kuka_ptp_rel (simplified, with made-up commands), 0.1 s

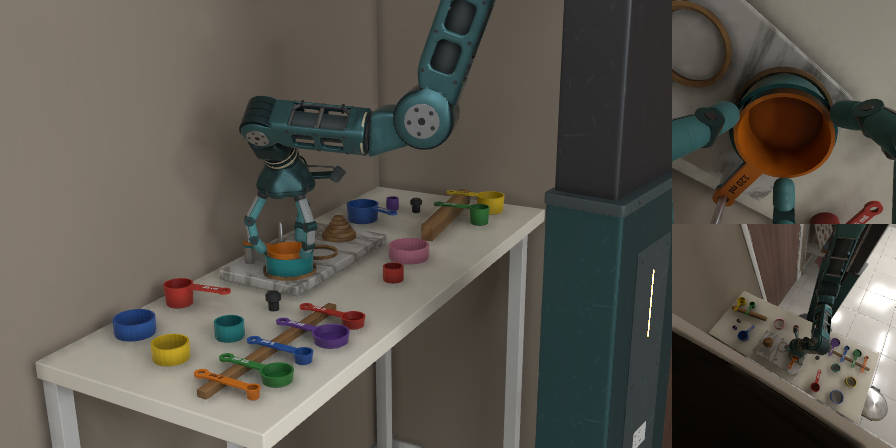R joints -25 11 83 -40 -98 -87, 433 85 71, 0 0 -100, -30 95 0, 75, tips 0 -45 152, 40 23 152, -40 23 152. Torso joints 811. Base. Camera -588 1151 590, 62 -72 -31, -77 -64 -3

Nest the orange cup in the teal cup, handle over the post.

GRIP(82.9)
SET_thumb({thumb_x 0.0, thumb_y -3.9, thumb_z -0.1})
SET_index({index_x 3.0, index_y 1.6, index_z -0.1})
SET_middle({middle_x -2.3, middle_y 2.1, middle_z 0.0})
